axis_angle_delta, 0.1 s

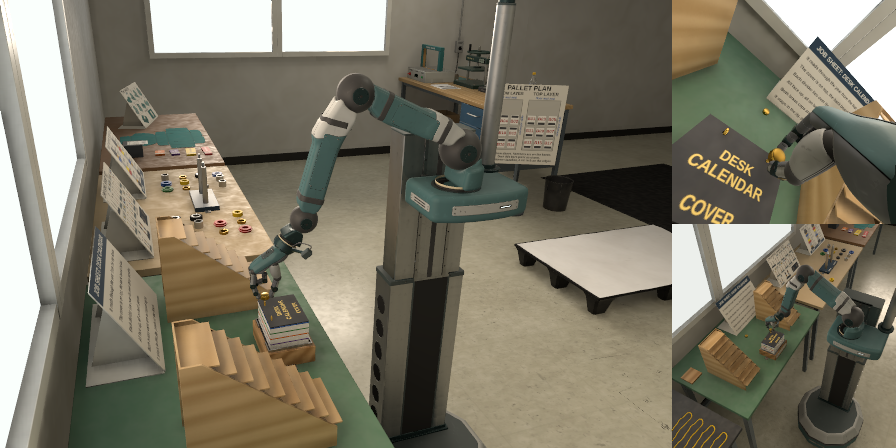R 28 -548 978, 0 0 -100, -9 -100 0, 9, tips 16 30 124, 16 63 126, 7 45 63. Base. Camera 1361 -820 1750, -87 31 -38, 33 94 2

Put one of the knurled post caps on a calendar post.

position: 0.2 0.0 -0.5; rotation: -0.08 0.35 0.93 0.4; gripper: 0.0; thumb: 0.2 1.2 -0.4; index: 0.2 -1.2 -0.4; middle: 0.0 0.0 0.0
